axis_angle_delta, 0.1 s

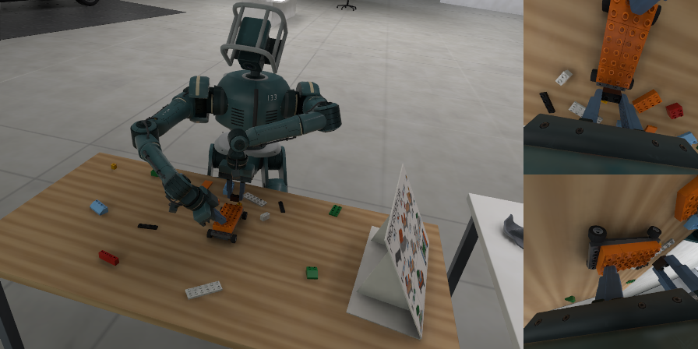R 531 -115 71, -28 59 -75, -96 -16 24, 0. L 406 -70 81, 0 0 -100, -29 -96 0, 31. Base. Camera 1531 -118 828, -86 10 -50, 7 99 7

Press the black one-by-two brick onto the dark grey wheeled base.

right position: 0.0 0.0 -0.2; rotation: -0.82 0.57 -0.04 0.1; gripper: 0.0
left position: 0.0 0.0 0.0; gripper: 0.0
base: 0.0 0.0 0.0
